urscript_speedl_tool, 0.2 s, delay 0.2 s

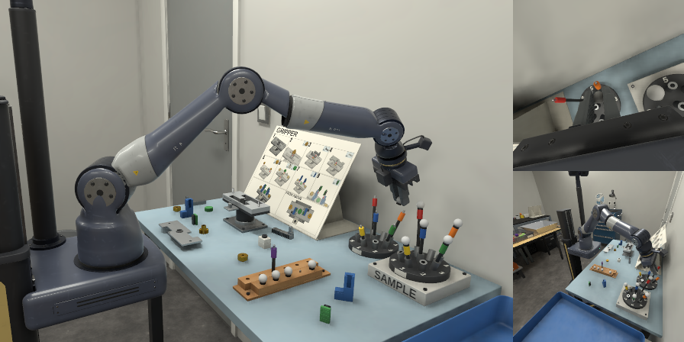R 375 324 1052, 36 86 36, 44 18 -88, 17. Base. Camera 480, 0 24 97, 100 -2 0

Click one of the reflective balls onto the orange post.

speedl(in_tool([-0.005, 0.001, 0.012, 0.02, -0.01, 0.05]), a=5)
rq_move(255)
set_base([0.000, 0.000, 0.00])
